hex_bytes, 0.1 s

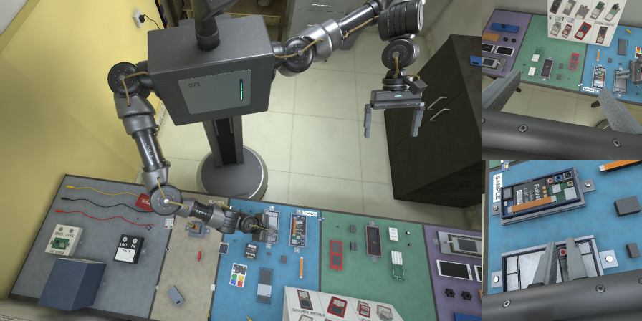R 120 1087 135, 66 75 -9, -14 1 -99, 14. L 416 609 352, 8 70 -71, -97 20 10, 110. Base. Camera 1113, -2 91 40, 100 3 0

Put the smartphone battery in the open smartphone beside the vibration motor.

81A7FC7D5800800800DF2800800800800800800000800800800
